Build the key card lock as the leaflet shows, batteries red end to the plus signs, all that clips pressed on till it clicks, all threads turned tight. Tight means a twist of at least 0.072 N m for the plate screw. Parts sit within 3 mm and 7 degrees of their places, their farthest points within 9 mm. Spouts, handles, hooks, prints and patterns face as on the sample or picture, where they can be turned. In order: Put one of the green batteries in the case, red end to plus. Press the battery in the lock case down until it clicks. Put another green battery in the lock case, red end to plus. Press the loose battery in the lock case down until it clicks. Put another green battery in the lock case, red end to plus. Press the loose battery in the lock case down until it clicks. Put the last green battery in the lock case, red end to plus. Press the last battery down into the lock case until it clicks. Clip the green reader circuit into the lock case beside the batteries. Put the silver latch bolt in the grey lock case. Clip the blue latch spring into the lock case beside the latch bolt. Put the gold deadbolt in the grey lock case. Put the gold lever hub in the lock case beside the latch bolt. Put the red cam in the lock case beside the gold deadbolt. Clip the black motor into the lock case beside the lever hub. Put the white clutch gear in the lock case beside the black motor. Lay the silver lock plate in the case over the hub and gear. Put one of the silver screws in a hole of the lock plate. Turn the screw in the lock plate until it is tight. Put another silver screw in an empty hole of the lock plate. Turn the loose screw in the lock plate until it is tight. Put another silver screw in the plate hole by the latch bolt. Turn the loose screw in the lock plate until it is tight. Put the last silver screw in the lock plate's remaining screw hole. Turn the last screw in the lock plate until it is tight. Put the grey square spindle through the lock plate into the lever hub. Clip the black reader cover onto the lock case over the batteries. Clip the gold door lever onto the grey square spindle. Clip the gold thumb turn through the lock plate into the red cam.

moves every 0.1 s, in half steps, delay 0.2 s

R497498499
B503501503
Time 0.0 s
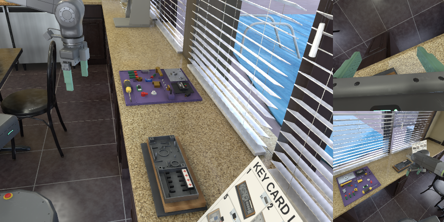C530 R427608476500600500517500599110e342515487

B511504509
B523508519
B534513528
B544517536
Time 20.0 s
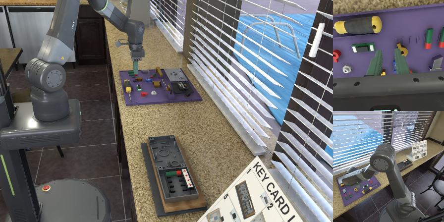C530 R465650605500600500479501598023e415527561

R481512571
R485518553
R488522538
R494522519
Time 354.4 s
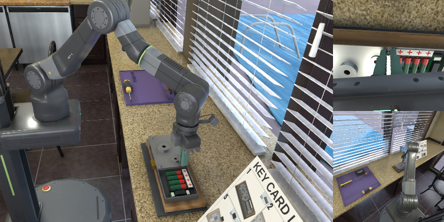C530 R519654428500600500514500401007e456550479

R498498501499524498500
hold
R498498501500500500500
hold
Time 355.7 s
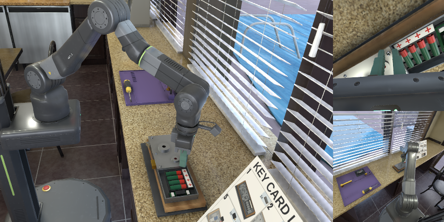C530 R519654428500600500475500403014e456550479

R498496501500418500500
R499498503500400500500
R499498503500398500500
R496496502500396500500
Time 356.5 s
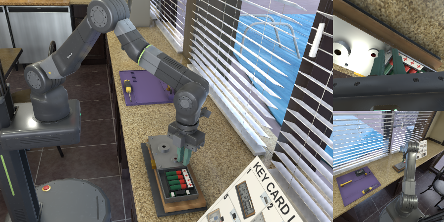C530 R519653429500600500580500440014e455549479

R498498501500396500500
R498498501500396500500
R496498502500396500500
R496498502500396500500
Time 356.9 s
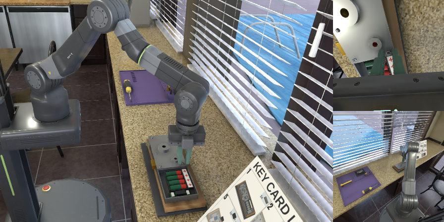C530 R519653428500600500597500523014e456550479

R498498501500396500500
R498498501500396500500
R498498501500396500500
R498498501500396500500
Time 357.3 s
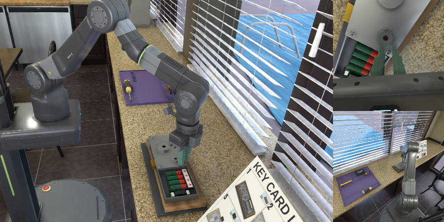C530 R519653428500600500553500585014e456550479

R498498501500396500500
R496498502500396500500
R496498502500396500500
R499496503500396500500
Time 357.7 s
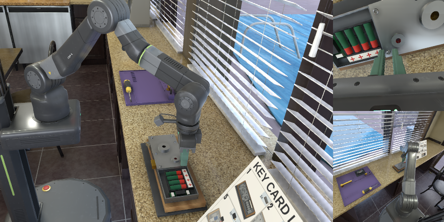C530 R519653428499600500478500598014e456550479

R499498503500396500500
R498498501500396500500
R498498501500396500500
R498498501500396500500
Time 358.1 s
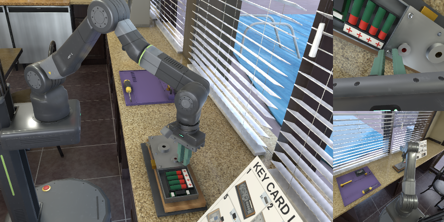C530 R519653429499600500422500562014e456550479

R496498502502396499500
R496498502502398499500
R498496501499398498500
R498498501499396498500
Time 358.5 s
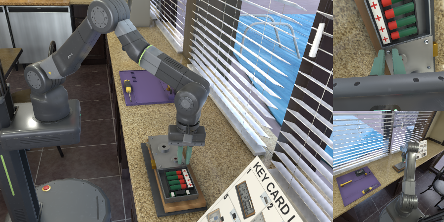C530 R519653428499600500401499490014e456550479

R496498502500402500500
R496502502500438500500
R498506501
hold
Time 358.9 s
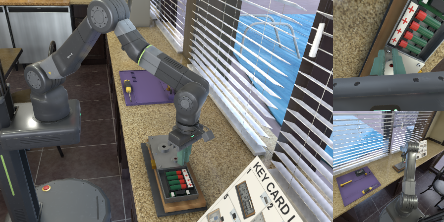C530 R519653428500600500432500427014e456549479

hold
hold
R496498502500502500486
R498498501500512500500
R498498501500550500500
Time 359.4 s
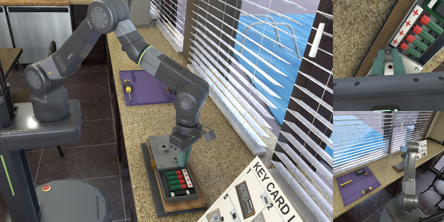C530 R519654428500600500435500424014e456550479

R498498501500588500500
R496498502500606500500
R496498502500610500500
R496498502500612500500
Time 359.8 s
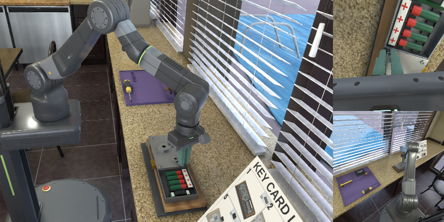C530 R519654428500600500408500461008e456550479

R496498502500612500500
R496498502500610500500
R496498502500610500500
R496498502500612500500
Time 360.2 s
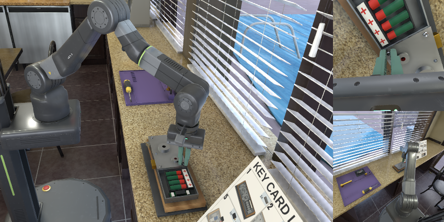C530 R519654428500600500405500532008e456550479

R496498502500612500500
R496498502500610500500
R496498502500610500500
R496498502500612500500
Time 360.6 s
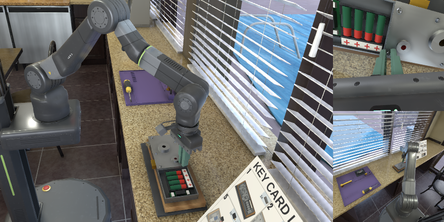C530 R519654428500600500459500591008e456550479

R498498501501612502500
R498498501501610502500
R498498501500610500500
R498498501499612498500
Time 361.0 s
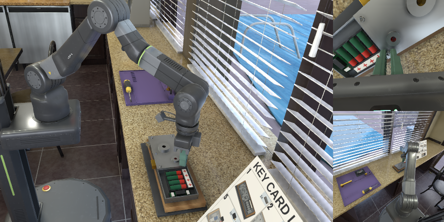C530 R519654428500600500549500587008e456550479

R498498501500612500500
R498498501500610500500
R496498502500610500500
R496498502500612500500
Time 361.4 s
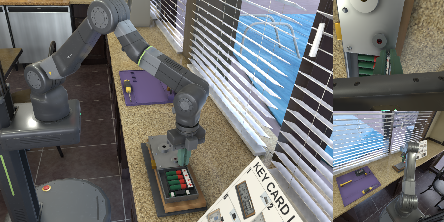C530 R519654428500600501597500523008e456550479

R496498502500612500500
R496498502500610500500
R496498502498610501500
R496498502498612501500
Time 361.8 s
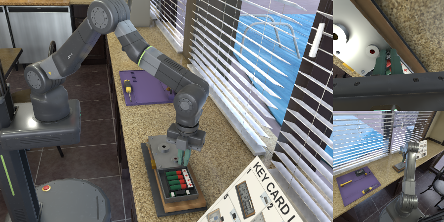C530 R519654428500600500583500444008e456550479

R496498502500612500500
R496498502500610500500
R496498502500604500500
R496498502500566500500
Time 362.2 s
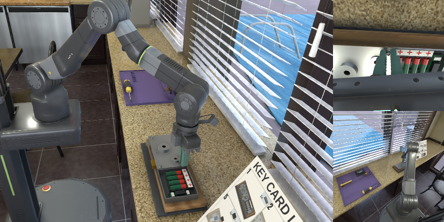C530 R519654428500600500514500401008e456550479

hold
hold
R496498502500500500500
hold
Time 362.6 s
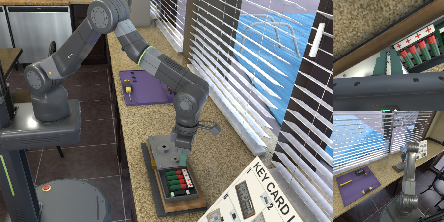C530 R519654428500600500475500403008e456550479

R496498502500500500510
R496498502500500500506
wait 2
R498496501500498500500
R498492501
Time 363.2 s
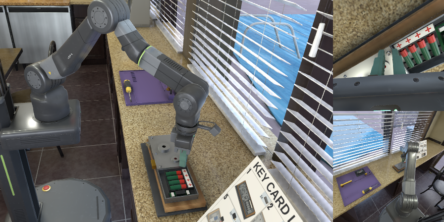C530 R519654428500600500474500403018e456550479

R499490503500492500500
R499490503500458500500
R498494501500418500500
R498498501500400500500
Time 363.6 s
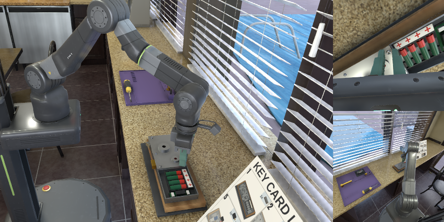C530 R519653429500600500481500402014e456549479

R498498501500396500500
R498498501500396500500
R498498501500396500500
R498498501500396500500
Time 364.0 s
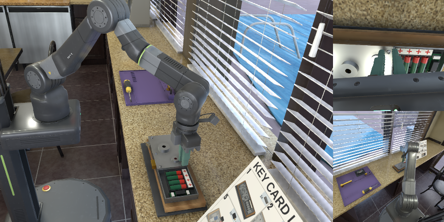C530 R519653428500600500552500415014e456549479

R498498501500396500500
R496498502500396500500
R496498502502396499500
R498498501502396499500
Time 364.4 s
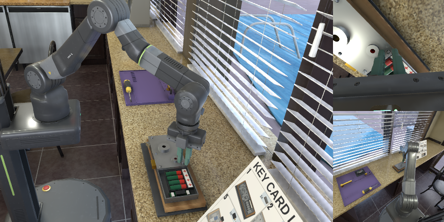C530 R519653428500600500597500475014e456550479

R498498501500396500500
R499498503499396498500
R497496504499396498500
R496496502500396500500
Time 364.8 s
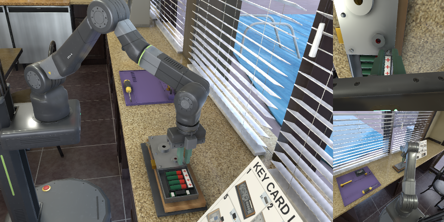C530 R519653428500600500586500550014e456549479

R498498501500396500500
R498500501500396500500
R498498501500398500500
R496498502500398500500
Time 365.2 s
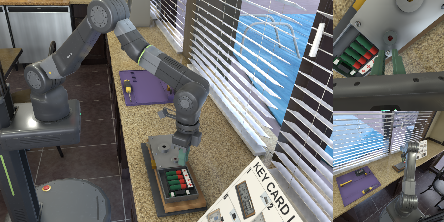C530 R519653429500600500535500594014e456549479

R498498501500396500500
R498498501500396500500
R498498501499396498500
R496498502499396498500
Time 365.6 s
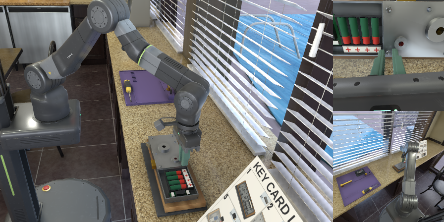C530 R519653428500600500452499587014e456550479

R496496502500396500500
R498498501500396500500
R498498501500396500500
R498498501500396500500
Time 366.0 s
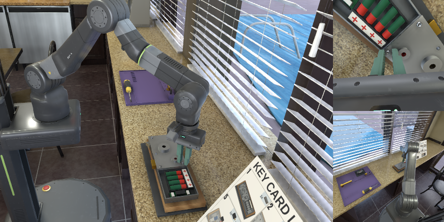C530 R519653428500600500404500528014e456550479

R498498501499396498500
R498498501499396498500
R496498502500404500500
R496502502500440500500
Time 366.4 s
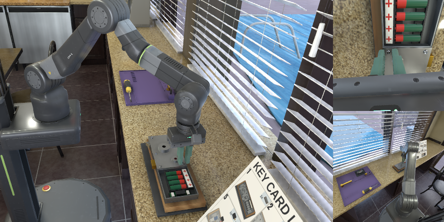C530 R519653428500600500412500453014e456549479

R498508501500478500500
hold
hold
hold
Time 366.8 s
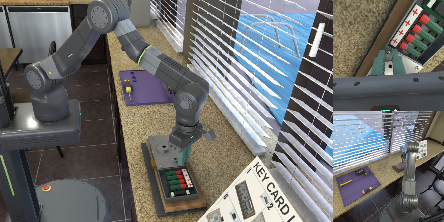C530 R519654428500600500435500424014e456550479

R497498504500502500486
R497498504500512500500
R498498501500550500500
R498498501500588500500
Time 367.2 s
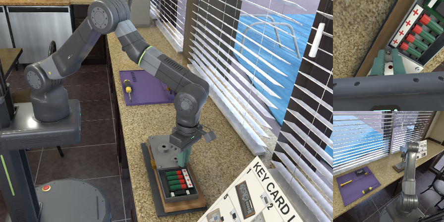C530 R519654429500600500432500427010e456550479

R498498501499606498500
R498498501499610498500
R498498501500612500500
R498498501500612500500
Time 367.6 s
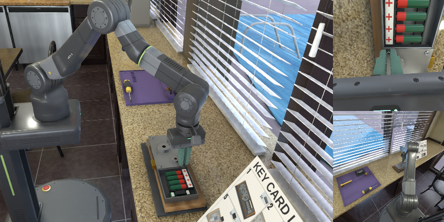C530 R519654429500600500400500491007e456550479

R498498501500610500500
R496498502500610500500
R496498502500612500500
R496498502500612500500
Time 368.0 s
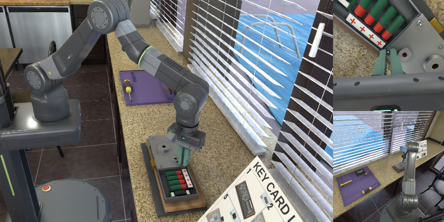C530 R519654428500600500426500567007e456550479

R496498502500610500500
R496498502500610500500
R496498502501612502500
R496498502501612502500
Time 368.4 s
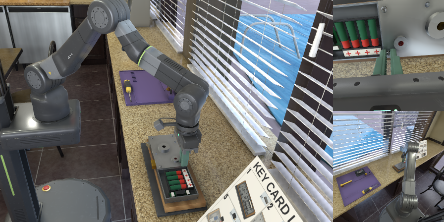C530 R519654428500600500499500600007e456550479

R496498502500610500500
R496498502500610500500
R496498502500612500500
R496498502500612500500
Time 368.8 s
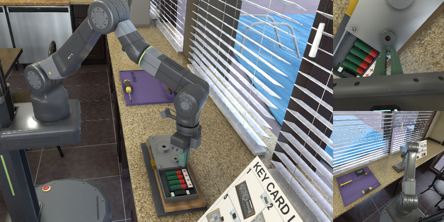C530 R519654428500600500566500575007e456550479

R496498502500610500500
R497498504500610500500
R497498504500612500500
R497498504500612500500
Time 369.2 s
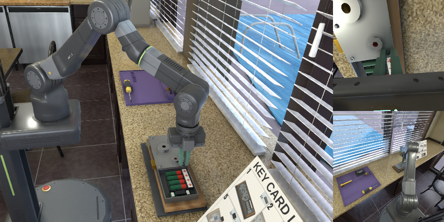C530 R519654428500600500600500503007e456550479

R497498504500610500500
R497498504500610500500
R499498503500612500500
R499498503500612500500
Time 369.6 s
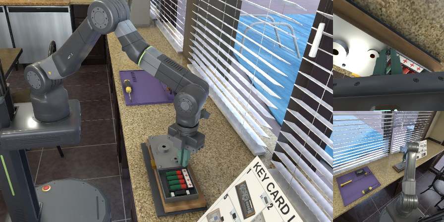C530 R519654428500600500562500421007e456550479

R499498503499610498500
R498498501499602498500
R498498501500566500500
hold
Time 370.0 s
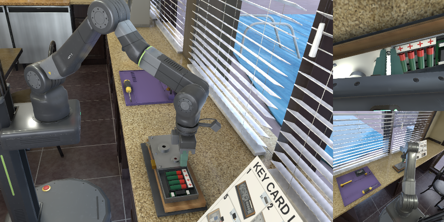C530 R519654428500600500486500401007e456550479

hold
hold
R498498501499500498510
R498498501499500498507
R498498501500500500500
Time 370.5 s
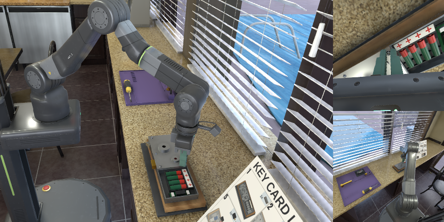C530 R519654428500600500475500403007e456550479

hold
hold
hold
R497494504
R497488504
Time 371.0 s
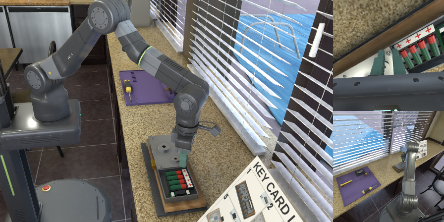C530 R519654428500600500475500403014e456550479

R498488501500476500500
R498492501500436500500
R498496501500408500500
R498498501500398500500
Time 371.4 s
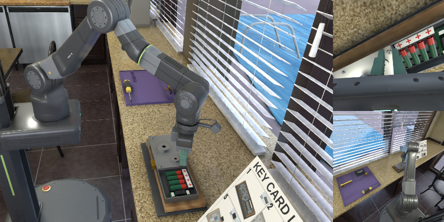C530 R519653428500600500497500400014e456549479

R498498501500396500500
R498498501500396500500
R498498501502396499500
R496498502502396499500
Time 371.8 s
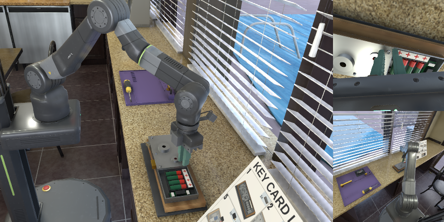C530 R519653428500600500560500420014e456550479

R496498502500396500500
R498498501499396498500
R498498501500396500500
R496498502500396500500
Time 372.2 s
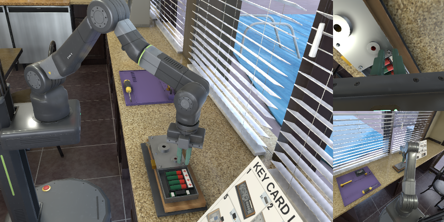C530 R519653428500600500600500494014e456549479

R499498503500396500500
R498496501500396500500
R498498501500396500500
R496498502500396500500
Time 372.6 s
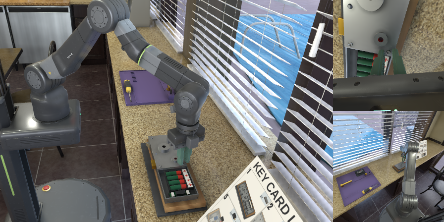C530 R519653428500600500575500566014e456549479

R496498502500396500500
R498498501500396500500
R498498501500396500500
R498498501500396500500
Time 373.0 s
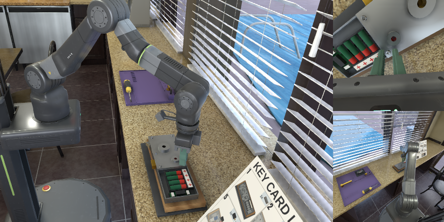C530 R519653428500600500507500600014e456550479

R498498501500396500500
R498498501500396500500
R496498502500396500500
R496496502500396500500
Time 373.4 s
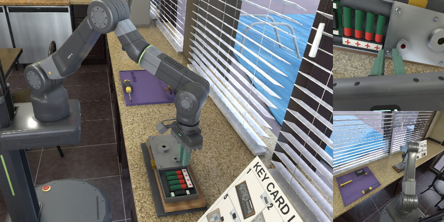C530 R519653428499600500443500582014e456550479

R498496501499396498500
R499498503499396498500
R496498502500396500500
R496498502500396500500
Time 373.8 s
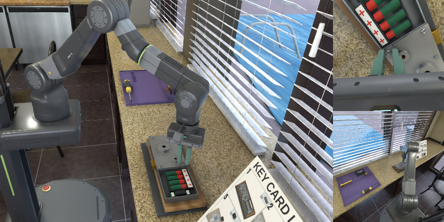C530 R519653428500600500400500509014e456549480

R498498501500398500500
R498498501500398500500
R498502501500418500500
R498506501500460500500
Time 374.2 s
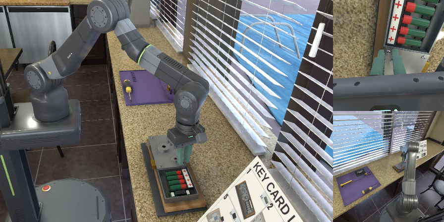C530 R519653428500600500416500445014e456549480

R496508502500490500500
hold
hold
hold
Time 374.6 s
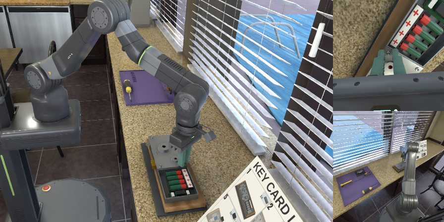C530 R519654428500600500435500424014e456550479

R498498501500500500486
hold
hold
hold
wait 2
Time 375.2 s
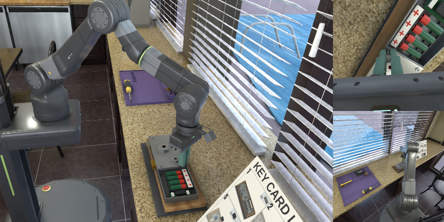C530 R519654428500600500435500424007e456550479

R498498501500524500500
R498498501500568500500
R498498501500600500500
R498498501500608500500
R498498501500608500500
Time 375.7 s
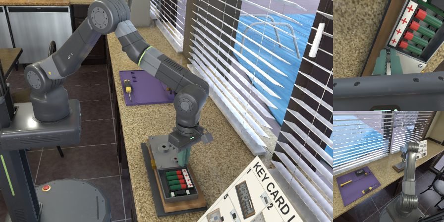C530 R519654428500600500419500441007e456550479

R498498501498610501500
R498498501498610501500
R498498501500610500500
R498498501500610500500
